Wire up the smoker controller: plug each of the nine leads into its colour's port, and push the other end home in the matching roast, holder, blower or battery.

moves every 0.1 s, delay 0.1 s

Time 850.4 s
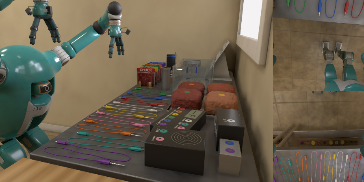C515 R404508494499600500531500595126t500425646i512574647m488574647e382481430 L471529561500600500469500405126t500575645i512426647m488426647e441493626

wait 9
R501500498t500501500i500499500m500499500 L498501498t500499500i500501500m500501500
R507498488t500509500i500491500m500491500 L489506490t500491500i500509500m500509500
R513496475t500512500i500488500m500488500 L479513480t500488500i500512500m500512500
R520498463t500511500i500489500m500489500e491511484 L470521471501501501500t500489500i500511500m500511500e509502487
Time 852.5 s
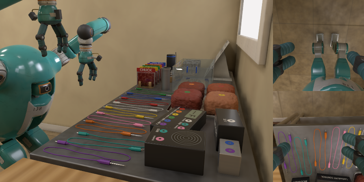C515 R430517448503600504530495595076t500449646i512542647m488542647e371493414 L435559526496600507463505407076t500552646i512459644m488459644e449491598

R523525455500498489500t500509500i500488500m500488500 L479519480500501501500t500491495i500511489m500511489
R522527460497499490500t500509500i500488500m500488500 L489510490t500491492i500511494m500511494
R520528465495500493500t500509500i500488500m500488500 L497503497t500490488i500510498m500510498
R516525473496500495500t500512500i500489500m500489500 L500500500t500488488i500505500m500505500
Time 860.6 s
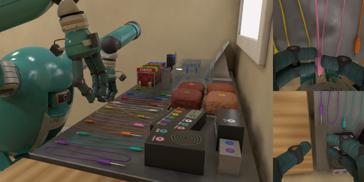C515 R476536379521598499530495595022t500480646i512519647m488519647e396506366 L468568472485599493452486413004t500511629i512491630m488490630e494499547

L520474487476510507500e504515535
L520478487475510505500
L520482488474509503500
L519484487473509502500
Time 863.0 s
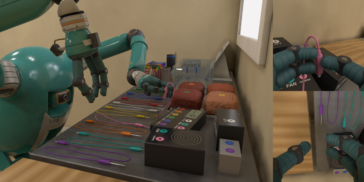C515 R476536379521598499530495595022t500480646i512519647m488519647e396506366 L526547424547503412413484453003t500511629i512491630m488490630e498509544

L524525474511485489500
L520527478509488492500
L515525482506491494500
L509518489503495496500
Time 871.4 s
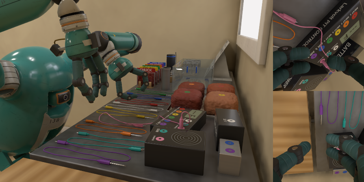C515 R476536379521598499530495595022t500480646i512519647m488519647e396506366 L503553442561578487578445530022t500520630i512481630m488481631e494513520

L497516503491479517500e505513503
L498517502491480518500e506515504
L499517502492479518500
L499519503494479518500
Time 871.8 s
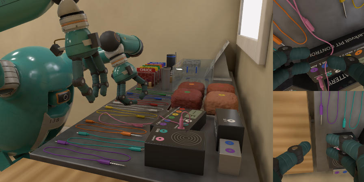C515 R476536379521598499530495595022t500480646i512519647m488519647e396506366 L501561443539592491572476565022t500520630i512481630m488481631e496518521

L498522502495480518500
L499522502496481518500
L499523502497482516500
L500522502498485513500
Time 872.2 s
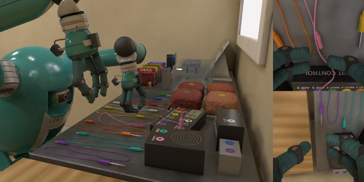C515 R476536379521598499530495595022t500480646i512519647m488519647e396505366 L500571444515599492552499585022t500520630i512481630m488481631e498526522

L500519501499490510500
L500511500500495505500
hold
hold
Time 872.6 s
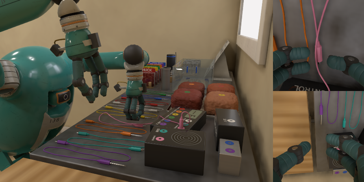C515 R476536379521598499530495595022t500480646i512519647m488519647e395505366 L500577444504600492540506592022t500520630i512481630m488481631e499533523

hold
hold
hold
L500499500
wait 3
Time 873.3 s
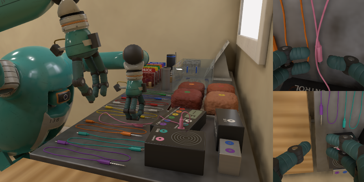C515 R476536379521598499530495595022t500480646i512519647m488519647e396505366 L500577444504600492540505591022t500520630i512481630m488481631e499533523

L488499504500497500500
L475498508500494500500
L471498509500494500500e502497506
L471498508500494500500e501495504
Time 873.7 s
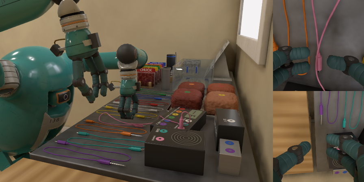C515 R476536379521598499530495595022t500480646i512519647m488519647e396505366 L493576446505600492535505594022t500520630i512481630m488481631e500533524

L471497508500494500500
L473496507500494501500
L484499504
L495500501
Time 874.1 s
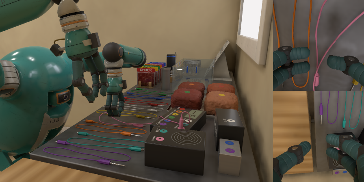C515 R476536379521598499530495595022t500480646i512519647m488519647e396506366 L481575450505600493527506596022t500520630i512481630m488481631e500531525

L500500500500500500500
hold
L499501501
L493502504499500501500
L487503507497500501500
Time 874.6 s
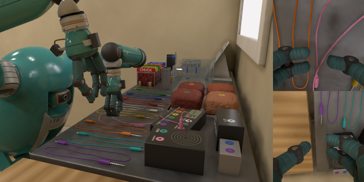C515 R476536379521598499530495595022t500480646i512519647m488519647e396506366 L480576450505600493526506596022t500520630i512481630m488481631e500531525

L484503508497500501500
L485503508497500501500
L491502505
hold
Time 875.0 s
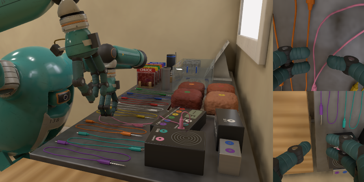C515 R476536379521598499530495595022t500480646i512519647m488519647e396506366 L474577453504599488526510596022t500520630i512481630m488481631e501533528

hold
L500500500
hold
L500502500
L500505500
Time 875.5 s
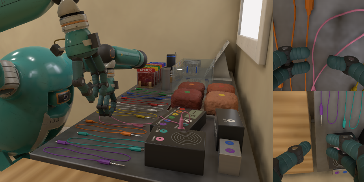C515 R476536379521598499530495595022t500480646i512519647m488519647e396506366 L473577453504599488526511596022t500520630i512481630m488481631e501534528

L500506500
L500506500
L499506500
L499506500
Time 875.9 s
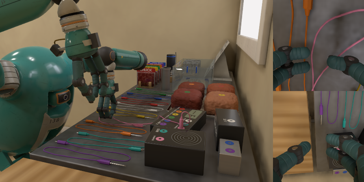C515 R476536379521598499530495595022t500480646i512519647m488519647e396506366 L473580453504599488526511596022t500520630i512481630m488481631e501535528

L500505500
L501505500
L500505500
L500505500
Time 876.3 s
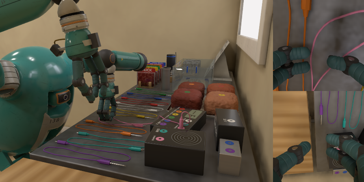C515 R476536379521598499530495595022t500480646i512519647m488519647e396506366 L473582453504599488526511596022t500520630i512481630m488481631e501536528

L500505500
L500505500
L500504500
L500504500
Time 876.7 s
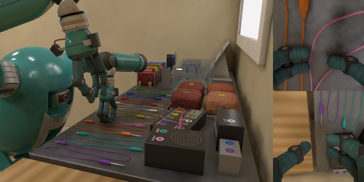C515 R476536379521598499530495595022t500480646i512519647m488519647e396506366 L473584453504599488526510596022t500520630i512481630m488481631e501538528

L500505500
L500505500
L500499500
hold
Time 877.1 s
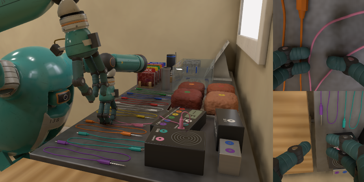C515 R476536379521598499530495595022t500480646i512519647m488519647e396506366 L473585454504599488526510596021t500519628i512481630m488481631e501538529

Lt500501501
hold
L500500500
hold
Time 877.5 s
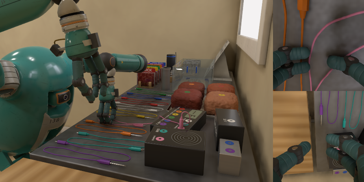C515 R476536379521598499530495595022t500480646i512519647m488519647e396506366 L473585453504599488526510596022t500520630i512481630m488481631e501538528

hold
L505500498
L514500495
L519501493
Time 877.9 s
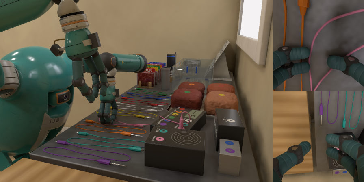C515 R476536379521598499530495595022t500480646i512519647m488519647e396506366 L475585453504599488526510596022t500520630i512481630m488481631e501538528

L520501492
L520500492
L521500493
L521500493
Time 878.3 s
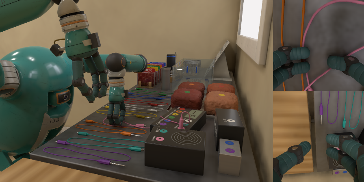C515 R476536379521598499530495595022t500480646i512519647m488519647e396506366 L483585450504599488526510596022t500520629i512481630m488481631e501539528

L520500493
L520500492
L520500492
L518501493501500500500
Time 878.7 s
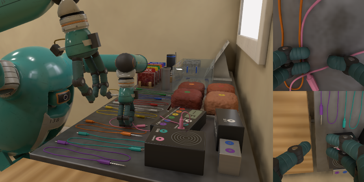C515 R476536379521598499530495595022t500480646i512519647m488519647e396506366 L492585447504599488526510596022t500520630i512481630m488481631e501539527

L515501494502500499500
L513501495503500499500
L512501495503500499500
L509501496
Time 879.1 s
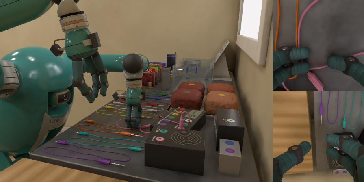C515 R476536379521598499530495595022t500480646i512519647m488519647e396506366 L500585444504600492526507596022t500520629i512481630m488481631e500538524

hold
hold
L500499500
L501493500
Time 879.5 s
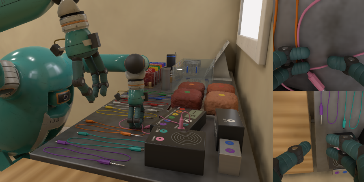C515 R476536379521598499530495595022t500480646i512519647m488519647e396506366 L501585443505600493527506596022t500520629i512481630m488481631e499538522

L501485500500499499500
L504483498500496499500
L509485496500493500500
L513489494501490500500e496490493
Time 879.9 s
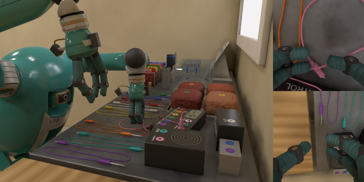C515 R476536379521598499530495595022t500480646i512519647m488519647e396506366 L503579443506600493523506597022t500520630i512481630m488481631e499535521

L515492494501488500500e495490490
L515496493500487500500
L514499494500488499500
L508502497
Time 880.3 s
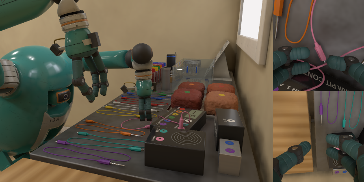C515 R476536379521598499530495595022t500480646i512519647m488519647e395505366 L509576440507600495504505600022t500520630i512481630m488481631e497531517

L503499499500498499500
hold
hold
hold
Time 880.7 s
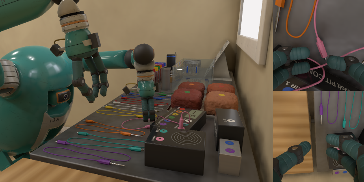C515 R476536379521598499530495595022t500480646i512519647m488519647e395505366 L511576440508600495501505600022t500520630i512481630m488481631e497531516

L499502500
L498505501
L498506502
L498505501
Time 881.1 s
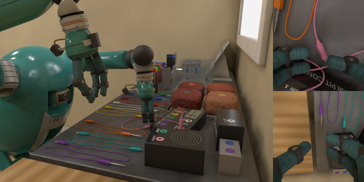C515 R476536379521598499530495595022t500480646i512519647m488519647e395505366 L510578440508600495501505600022t500520630i512481630m488481631e497532516

L499505501
L500506500
L500506500
L500506500
